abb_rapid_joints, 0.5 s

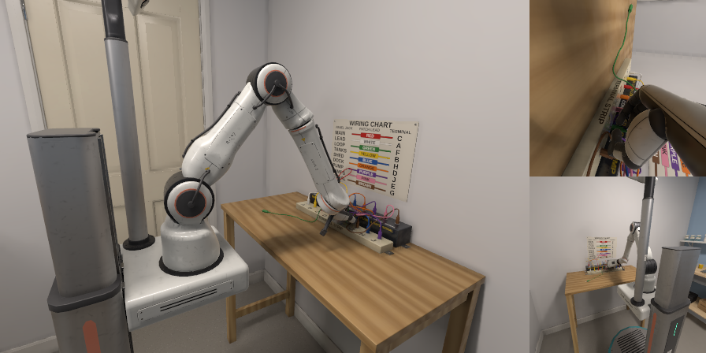R joints 8 31 119 -47 -55 -26, 724 48 47, 83 -8 -54, 10 99 1, 0, tips 24 50 154, 26 81 155, 9 61 103, -14 57 93, -30 56 84. Torso joints 556. Base. Camera -81 -642 472, 48 84 -24, 87 -49 1
MoveAbsJ [8.4,31.5,119.5,-46.6,-54.5,-25.7], vmax, fine, tool0;
g_MoveTo 0.3;
Set_thumb [24.3,49.6,154.3];
Set_index [25.9,81.1,154.8];
Set_middle [9.1,61.4,103.4];
Set_ring [-13.9,57.1,92.9];
Set_little [-30.2,55.7,83.8];
Set_torso [556.3];
Set_base [0.0,0.0,0.0];

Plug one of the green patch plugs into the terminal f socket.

MoveAbsJ [8.3,30.4,119.2,-47.6,-53.5,-24.6], vmax, fine, tool0;
g_MoveTo 6.6;
Set_thumb [25.2,47.3,155.2];
Set_index [24.9,88.5,157.6];
Set_middle [9.2,62.4,105.5];
Set_ring [-13.9,57.1,93.3];
Set_little [-29.9,55.9,84.0];
Set_base [0.0,0.2,0.0];
